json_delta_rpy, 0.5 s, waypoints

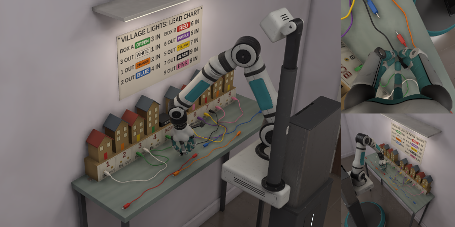R 447 102 913, 1 -29 -96, -2 96 -29, 22, tips 0 -16 147, 15 -5 146, 12 16 149, -12 16 148, -15 -5 147. Base. Camera -800 1597 2229, 58 -64 -50, -74 -67 1

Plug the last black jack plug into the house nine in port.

{"arm": {"position": {"x": 30.5, "y": -32.4, "z": 20.7}, "rotation": {"roll": 0.6, "pitch": -0.6, "yaw": -2.8}, "grip": 0.03, "thumb": {"thumb_x": 0.0, "thumb_y": -0.4, "thumb_z": 0.4}, "index": {"index_x": 0.3, "index_y": -0.2, "index_z": 0.2}, "middle": {"middle_x": -8.3, "middle_y": -4.0, "middle_z": -4.8}, "ring": {"ring_x": 8.1, "ring_y": -2.3, "ring_z": -3.3}, "little": {"little_x": 0.1, "little_y": 0.0, "little_z": -0.5}}}
